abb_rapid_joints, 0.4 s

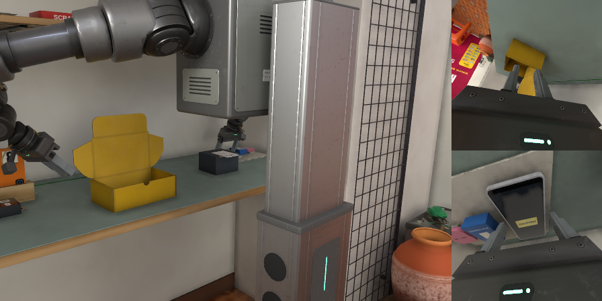R joints 65 45 -83 52 -46 -9 93, 668 -502 32, 41 -1 -91, 4 100 0, 88. L joints 56 68 -74 102 -52 24 47, 440 315 131, 1 -72 -70, 97 17 -16, 30. Torso joints 807. Base. Camera -597 725 415, 70 -68 -21, -69 -72 2
T_ROB_R: MoveAbsJ [64.8,45.3,-82.8,52.4,-46.3,-9.1,93.5], vmax, fine, tool0;
T_ROB_R: g_MoveTo 88.4;
T_ROB_L: MoveAbsJ [56.3,67.8,-74.4,102.4,-52.1,23.6,47.0], vmax, fine, tool0;
T_ROB_L: g_MoveTo 30.2;
Set_torso [806.9];
Set_base [0.0,0.0,0.0];

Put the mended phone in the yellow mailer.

T_ROB_R: MoveAbsJ [64.6,44.8,-82.9,51.5,-45.8,-8.9,93.1], vmax, fine, tool0;
T_ROB_R: g_MoveTo 81.4;
T_ROB_L: MoveAbsJ [56.2,67.8,-74.4,102.3,-52.1,23.7,46.9], vmax, fine, tool0;
